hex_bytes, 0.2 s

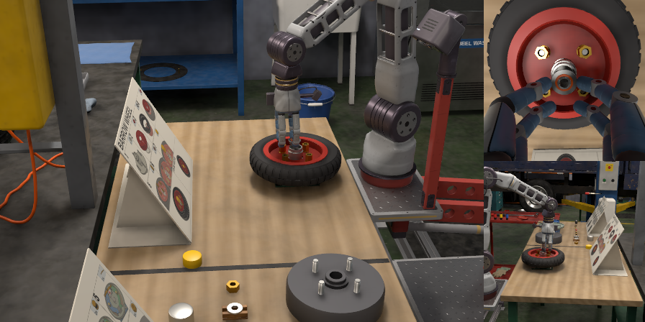R 114 750 1574, 3 100 0, 6 0 -100, 31, tips 18 -23 147, 18 23 147, -18 20 146, -18 -20 146. Base. Camera 866, 0 46 89, 100 1 0

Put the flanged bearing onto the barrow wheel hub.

8287FF84F80480C7FFE04800800800800800800800800800800800800800800800
